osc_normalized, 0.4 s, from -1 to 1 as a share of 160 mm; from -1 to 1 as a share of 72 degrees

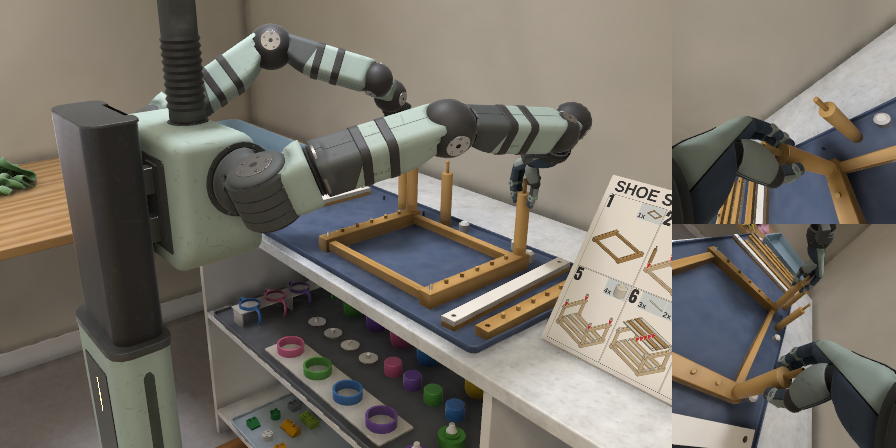R 633 -266 157, -1 0 -100, 30 95 -1, 22, tips 12 23 105, 20 59 106, 5 56 106, -8 33 55. L 632 58 158, 1 0 -100, -92 -40 -1, 22, tips 13 -23 105, 21 -57 106, 5 -59 106, -8 -33 55. Base. Camera -428 -1072 634, 55 75 -38, 80 -60 -2

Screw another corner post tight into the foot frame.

[-0.005, 0.006, 0.001, 0.002, -0.005, -0.457, 0.89, 0.008, 0.062, -0.021, -0.006, -0.055, -0.012, 0.000, -0.045, -0.017, 0.000, 0.000, -0.019, 0.005, 0.011, 0.004, 0.004, 0.006, -0.403, 0.89, 0.011, -0.078, -0.026, -0.010, 0.041, -0.014, 0.000, 0.039, -0.016, 0.000, 0.000, -0.022, 0.000, 0.000, 0.000]
